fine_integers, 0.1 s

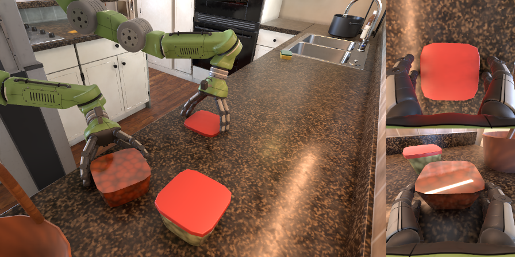R 576 -20 939, 88 -37 -31, -38 -92 0, 126, tips 18 -74 147, 18 74 147, -18 74 147, -18 -74 147. L 622 311 929, 1 -38 -93, -100 -2 0, 126, tips 18 78 144, 18 -78 144, -18 -78 144, -18 78 144. Camera 949 -251 1354, -45 68 -58, 81 58 5
57612,-1999,93867,23240,-4591,16880,12610,1843,-7389,14665,1842,7373,14670,-1842,7371,14671,-1842,-7371,14671,62168,31129,92885,20258,-19939,3970,12610,1843,7823,14396,1842,-7786,14429,-1842,-7787,14429,-1842,7783,14431

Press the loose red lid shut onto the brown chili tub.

57578,-2024,93858,23250,-4581,16880,12610,1843,-7381,14668,1842,7362,14674,-1842,7362,14674,-1842,-7362,14674,62100,31090,92794,20262,-19943,3972,12610,1843,7332,14591,1842,-7588,14529,-1842,-7589,14528,-1842,7585,14530
